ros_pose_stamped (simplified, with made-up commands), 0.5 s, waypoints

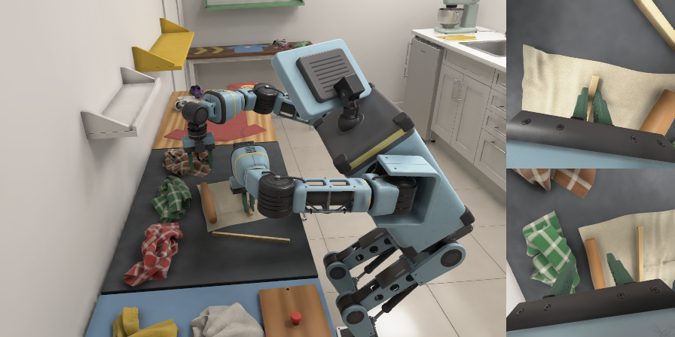R 647 -162 912, 0 -2 -100, -98 -18 0, 58. L 484 -4 816, -2 10 -100, 98 19 0, 11. Base. Camera 517 1195 1600, -4 -88 -46, -100 7 -4
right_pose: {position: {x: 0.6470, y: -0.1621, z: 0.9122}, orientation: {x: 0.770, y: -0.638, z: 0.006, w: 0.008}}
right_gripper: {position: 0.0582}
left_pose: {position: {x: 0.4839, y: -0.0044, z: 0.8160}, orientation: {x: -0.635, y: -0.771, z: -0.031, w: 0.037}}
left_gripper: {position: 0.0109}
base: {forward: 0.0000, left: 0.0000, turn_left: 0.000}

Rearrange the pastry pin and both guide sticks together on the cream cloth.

right_pose: {position: {x: 0.6470, y: -0.1620, z: 0.9122}, orientation: {x: 0.770, y: -0.638, z: 0.006, w: 0.008}}
left_pose: {position: {x: 0.4837, y: -0.0043, z: 0.8161}, orientation: {x: -0.636, y: -0.771, z: -0.028, w: 0.034}}
left_gripper: {position: 0.0239}
base: {forward: 0.0001, left: 0.0001, turn_left: 0.000}
